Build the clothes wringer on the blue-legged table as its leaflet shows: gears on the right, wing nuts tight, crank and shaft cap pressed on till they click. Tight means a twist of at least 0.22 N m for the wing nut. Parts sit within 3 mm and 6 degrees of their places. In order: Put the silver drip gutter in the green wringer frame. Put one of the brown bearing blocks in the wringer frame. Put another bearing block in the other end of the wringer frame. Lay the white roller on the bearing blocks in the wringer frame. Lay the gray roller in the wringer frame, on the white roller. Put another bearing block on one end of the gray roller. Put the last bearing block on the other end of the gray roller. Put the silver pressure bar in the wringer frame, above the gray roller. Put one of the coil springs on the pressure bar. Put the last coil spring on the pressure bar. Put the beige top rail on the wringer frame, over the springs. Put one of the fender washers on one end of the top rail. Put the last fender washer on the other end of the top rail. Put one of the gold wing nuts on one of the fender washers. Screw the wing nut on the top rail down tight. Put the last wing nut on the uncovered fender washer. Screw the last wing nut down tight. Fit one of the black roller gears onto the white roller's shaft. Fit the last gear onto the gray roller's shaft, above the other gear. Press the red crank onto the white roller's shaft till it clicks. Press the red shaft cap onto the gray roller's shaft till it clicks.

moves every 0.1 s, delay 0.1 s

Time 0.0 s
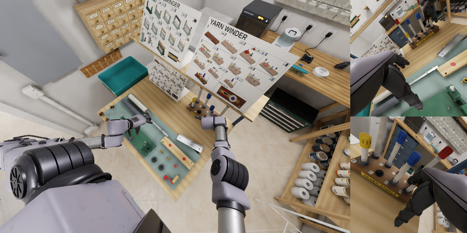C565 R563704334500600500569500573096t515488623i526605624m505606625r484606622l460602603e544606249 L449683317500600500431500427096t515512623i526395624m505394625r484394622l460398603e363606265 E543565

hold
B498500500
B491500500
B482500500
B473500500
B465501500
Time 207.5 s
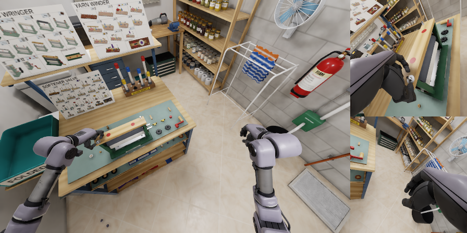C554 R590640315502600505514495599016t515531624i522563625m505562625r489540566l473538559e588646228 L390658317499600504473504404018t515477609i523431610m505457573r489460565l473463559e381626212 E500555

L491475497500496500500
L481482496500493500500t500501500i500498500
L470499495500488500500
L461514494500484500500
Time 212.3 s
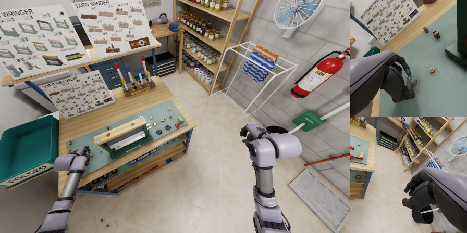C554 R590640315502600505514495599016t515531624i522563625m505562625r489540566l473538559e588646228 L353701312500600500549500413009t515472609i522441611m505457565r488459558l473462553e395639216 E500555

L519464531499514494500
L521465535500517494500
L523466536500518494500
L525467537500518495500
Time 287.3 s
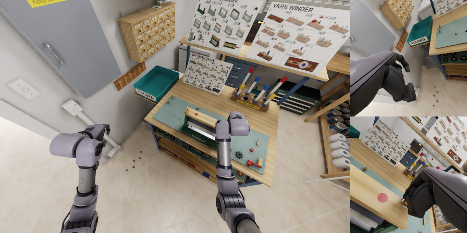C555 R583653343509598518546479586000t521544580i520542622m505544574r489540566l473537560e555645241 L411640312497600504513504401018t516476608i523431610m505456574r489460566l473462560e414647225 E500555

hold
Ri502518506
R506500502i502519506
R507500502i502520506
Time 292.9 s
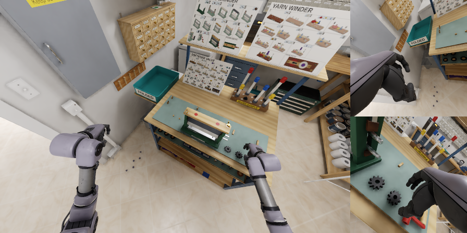C555 R616692307500600500537500593061t515508625i524585625m505585625r489540566l473538560e596646203 L411640312497600504513504401018t516476608i523431610m505456574r489460566l473462560e413647225 E500555

hold
R497510504500501500500
R493520507
R491525507500501501500
R493525505
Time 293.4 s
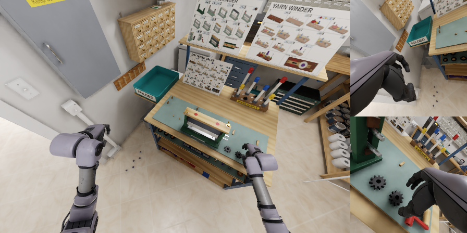C555 R615696308500600500538500593061t515508625i524585625m505585625r489540566l473538560e592648205 L411640312497600504513504401018t516476608i523431610m505456574r489460566l473462560e413647225 E500555

R497523503
R498520501
R500511499
hold
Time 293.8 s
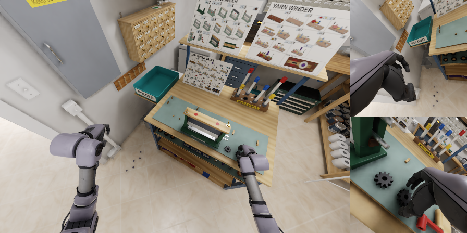C555 R613705309499600500538500593061t515508625i524585625m505585625r489540566l473538560e587650207 L411640312497600504513504401018t516476608i523431610m505456574r489460566l473462560e413647225 E500555

hold
R500500500
Rt500501500i500498500m500498500
Rt500504500i499495500m500495500
Rm500495500
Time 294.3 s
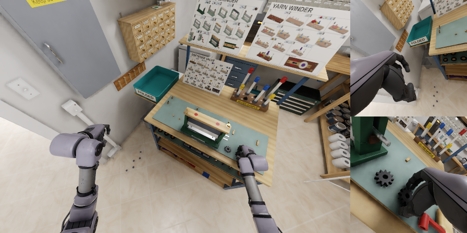C555 R613706309500600500538500592060t515509625i524584625m505584625r489540566l473538560e587650207 L411640312497600504513504401018t516476608i523431610m505456574r489460566l473462560e413647225 E500555

Rt500504500i500495500m500495500
Rt500504500i500495500m500495500
Rt500504500i500495500m500495500
Rt500504500i500495500m500495500
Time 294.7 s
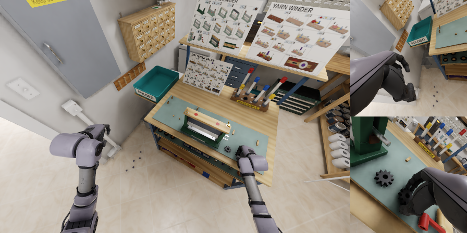C555 R613706309500600500538500592048t515514625i523577625m505577625r489540566l473538560e587650207 L411640312497600504513504401018t516476608i523431610m505456574r489460566l473462560e413647225 E500555

Rt500504500i500495500m500495500
Rt500505500i500495500m500495500
Rt500501500i500495500m500495500
Rt500504499i500499500m500498499
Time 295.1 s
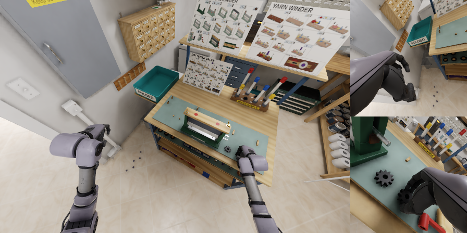C555 R613706309500600500538500592040t515517625i523572625m505572626r489540566l473538560e587650207 L411640312497600504513504401018t516476608i523431610m505456574r489460566l473462560e413647225 E500555

Rt501513498i500496499m500495498r500500498l500500498
Rt502522495i499492498m500492497r500500497
Rt502522495i499490498m500490497r500500497l500500497
R500498501t502522495i499488497m500488496r500500497
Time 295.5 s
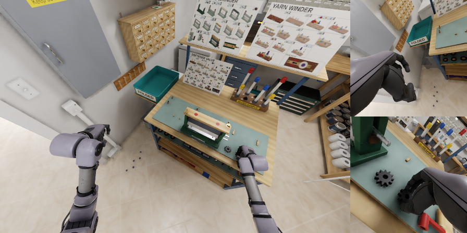C555 R613706309500600500538500592036t515520624i523571625m505571625r489540564l473538558e587650207 L411640312497600504513504401018t516476608i523431610m505456574r489460566l473462560e413647225 E500555

R500486501r500500497l500500498
R500474501500501501500t501521495r500500497l500500498
R500474502499504506500m500490497r500500497l500500498
R500481503499507513500
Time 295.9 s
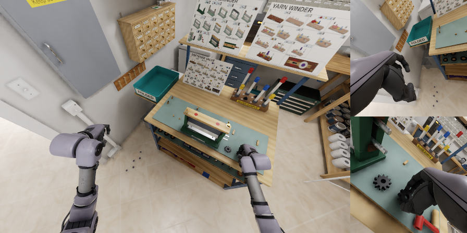C555 R613699310498600500539500592034t515520624i523570625m505569625r489540560l473538555e588650207 L411640312497600504513504401018t516476608i523431610m505456574r489460566l473462560e413647225 E500555

R499489505499508516500i499490498r500501497l500501498
R499494505499509517500
R499497505499509518500
R499498505500509518500r500501499l500501498
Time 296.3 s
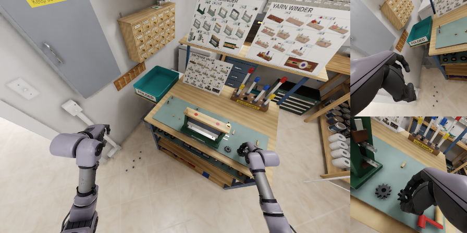C555 R611695311475597500549512586035t514520624i523570625m505570625r488541557l473538553e595646209 L411640312497600504513504401018t516476608i523431610m505456574r489460566l473462560e413647225 E500555

R500498505500509517500
R499498504499510517500
R498498505499510517500
R498499504499509518500
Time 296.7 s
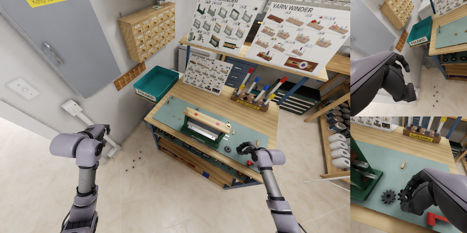C555 R610694314452588505556526579035t514520624i523570625m505570625r488542556l472539551e600643211 L411640312497600504513504401018t516476608i523431610m505456574r489460566l473462560e413647225 E500555

R499499504500509517500
R499498504500509517500
R498499504499509517500
R498499504499509517500
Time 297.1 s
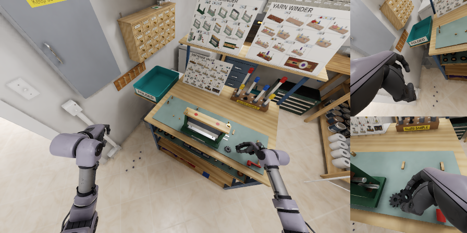C555 R608693316433573512557541571035t514520624i523570625m505570625r488542556l472539551e604640212 L411640312497600504513504401018t516476608i523431610m505456574r489460566l473462560e413647225 E500555

R498499504499510517500
R498499504499510518500
R497500504500509517500
R497500504500509517500
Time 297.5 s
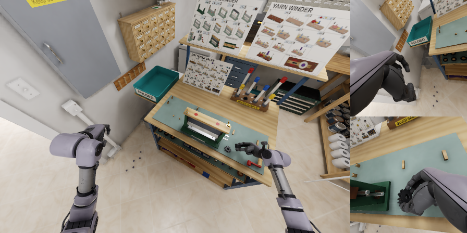C555 R607692318419554521554556563035t514520624i523570625m505570625r488542556l472539551e607638213 L411640312497600504513504401018t516476608i523431610m505456574r489460566l473462560e413647225 E500555

R498500503499509517500
R498499504499509517500t503522495r500501500l500501500
R497499504499510517500
R496500504499510518500
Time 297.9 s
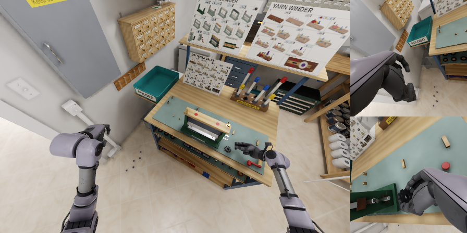C555 R605691320412533532546569556035t515520624i523570625m505570625r488543556l472540551e608637214 L411640312497600504513504401018t516476608i523431610m505456574r489460566l473462560e413647225 E500555

R496500503500509517500
R496499504500509517500
R494500505499509517500
R490500507499508515500
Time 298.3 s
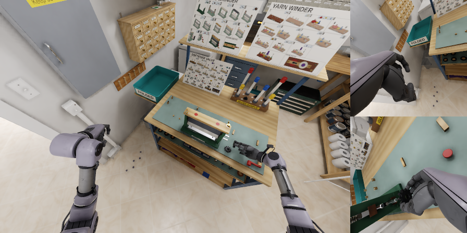C555 R603690322411511545535580549035t515520624i523570625m505570625r488543556l472540551e608637215 L411640312497600504513504401018t516476608i523431610m505456574r489460566l473462560e413647225 E500555

R483500510500506510500
R479500512500503506500
R485500509500501502500
hold
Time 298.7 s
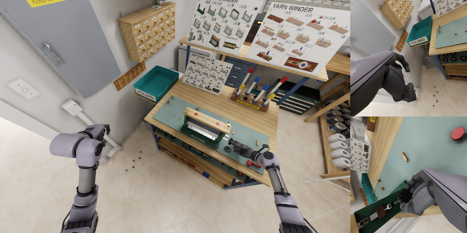C555 R596690326414499551527584547035t515520624i523570625m505570625r488543556l472540551e604640217 L411640312497600504513504401018t516476608i523431610m505456574r489460566l473462560e413647225 E500555

hold
hold
R499501501500499499500
R498503502
